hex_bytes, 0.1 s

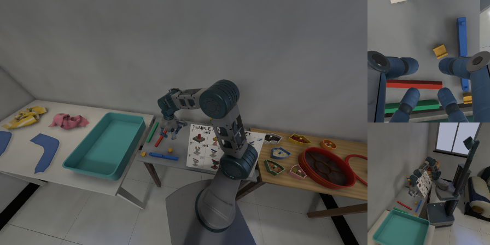R -83 638 477, -1 100 1, -91 0 -41, 45, tips 0 -32 157, 32 0 157, 0 32 158, -32 0 157. Base. Head -15 48. Camera 1551, 0 74 67, 100 0 0

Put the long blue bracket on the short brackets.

8768EE865805800793B7F800800800800800800800800800800800800800800800800800
